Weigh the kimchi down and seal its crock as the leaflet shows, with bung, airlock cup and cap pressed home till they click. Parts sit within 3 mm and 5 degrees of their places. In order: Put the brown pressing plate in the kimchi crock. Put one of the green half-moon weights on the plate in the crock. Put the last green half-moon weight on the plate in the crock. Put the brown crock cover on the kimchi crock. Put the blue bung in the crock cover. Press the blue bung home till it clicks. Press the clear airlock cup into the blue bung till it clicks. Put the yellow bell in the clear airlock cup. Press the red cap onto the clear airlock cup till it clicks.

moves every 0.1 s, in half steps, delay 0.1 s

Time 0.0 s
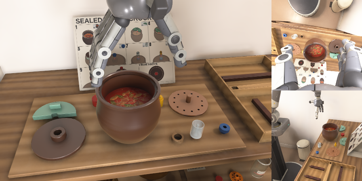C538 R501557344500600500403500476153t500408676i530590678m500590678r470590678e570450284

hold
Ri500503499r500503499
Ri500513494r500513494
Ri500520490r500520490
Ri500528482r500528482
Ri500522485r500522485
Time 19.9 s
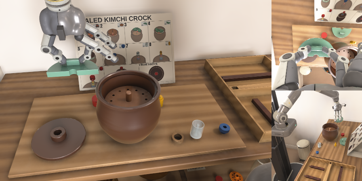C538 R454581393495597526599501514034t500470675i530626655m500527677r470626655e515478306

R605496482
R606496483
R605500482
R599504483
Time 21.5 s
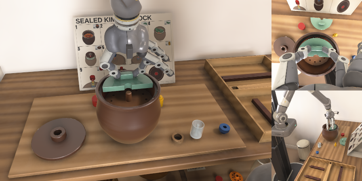C538 R492591386497596527599499515034t500470675i530626655m500527677r470626655e533461301

R501532498
R501522498
R500516500
R500514500
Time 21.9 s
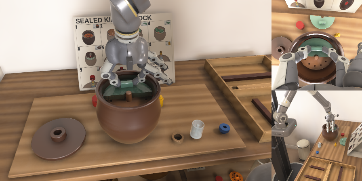C538 R492598386497596527599499515034t500470675i530626655m500527677r470626655e530464304

hold
R503500500
hold
hold
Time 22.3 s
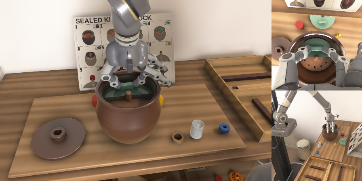C538 R492599387497596527599499515034t500470675i530626655m500527677r470626655e529465304

R500500500t500514496i500499501m500478493r500499501
Rt500505499m500492498
Rt500499500i500500499m500501500r500500499
Rt500498500i500501499m500502500r500501499
Rt500497500i500501499m500503500r500501499
Rt500496500m500503500
Rt500492500i500500501m500507500r500500501
Rm500506500
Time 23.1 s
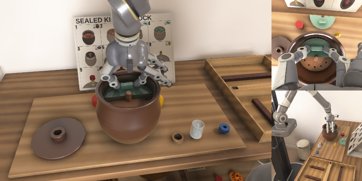C538 R492599387497596527599499515042t500466675i530626655m500531678r470626655e529465304

Rt500494500i500499502m500504500r500499502
hold
R500486503t500493500m500506500
R500462507
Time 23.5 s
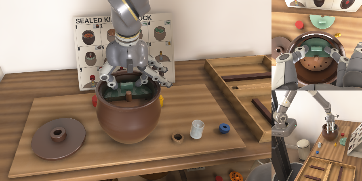C538 R492599387497596527599499515053t500460675i530624657m500536678r470624657e529465304

R502444527497500500500t500496500
R505438556491502498500m500503500
R505454585484502498500
R505484602477500497500
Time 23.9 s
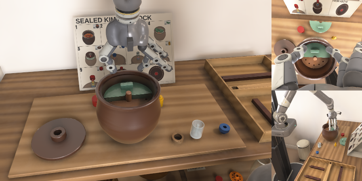C538 R493587395498597523599499514063t500455675i530624658m500542678r470624658e532463306

R505516602474502498500
R505548589471502498500
R505572569471502498500
R503590548471502498500
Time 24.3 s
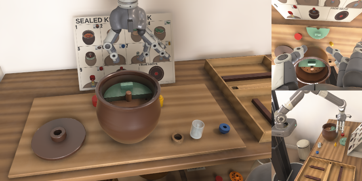C538 R494593415501600503599499513064t500455675i530624658m500542678r470624658e529479328

R501600528476502499500
R499604514480502500500
R501592506487500500500
R500572503494500501500
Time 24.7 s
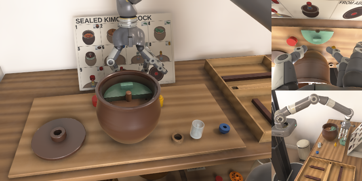C538 R494615420503599484599499512064t500455675i530624658m500542678r470624658e528504347

R500544500
R498518499
hold
R500500500
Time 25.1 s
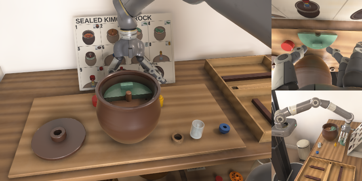C538 R494623421502598483599500512064t500455675i530624658m500542678r470624658e528513350

hold
hold
R504508498t500503500m500497500
R507516498499498502500t500505500m500495500
R506524499
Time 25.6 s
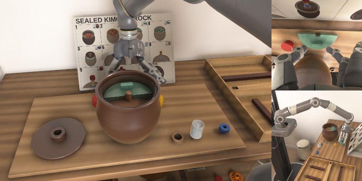C538 R494624421502599483599500512064t500456675i530624658m500542678r470624658e527513350

R502526501t500504500m500495500
R500520500t500504500m500495500
R500514500t500504500m500495500
Rt500504500m500495500
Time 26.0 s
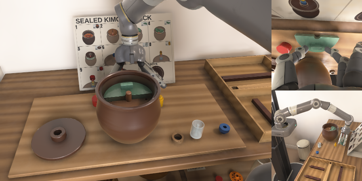C538 R495629420502598482599500513053t500460675i530624658m500536678r470624658e528516351

Rt500504500m500495500
Rt500504500m500495500
Rt500504500m500495500
Rt500504500m500495500
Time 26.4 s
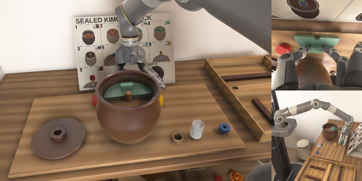C538 R495630420502598483599501513043t500465676i530624658m500530678r470624658e528516352

Rt500504500m500495500
Rt500499500m500499500
Rt500506499i500499500m500489497r500499500
Rt500513496i500496503m500479492r500496503
Rt500520494i500492506m500471488r500492506
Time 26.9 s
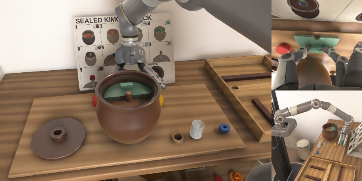C538 R495630420502598483599501513038t500467676i530623659m500527678r470623659e528516352

Ri500493506r500493506
Rt500520494i500495504m500472489r500495504
Rt500519494i500504497r500504497
Ri500504497r500504497
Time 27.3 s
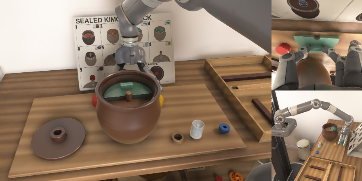C538 R495630420502598483599501513034t500469675i530612668m500526677r470612668e528516352

Ri500504497r500504497
Ri500504497r500504497
Ri500504497r500504497
Ri500504497r500504497
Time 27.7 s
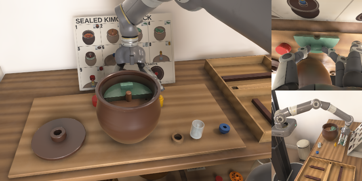C538 R495630420502598483599501513034t500469675i530616664m500526677r470616664e528516352

Ri500504497r500504497
hold
hold
hold
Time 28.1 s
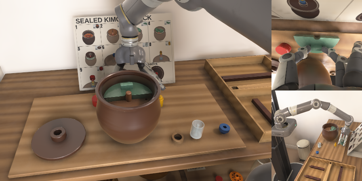C538 R495630420502598483599501513034t500469675i530620661m500526677r470620661e528516352

R500476500
R500448500
R500420500
R501404498
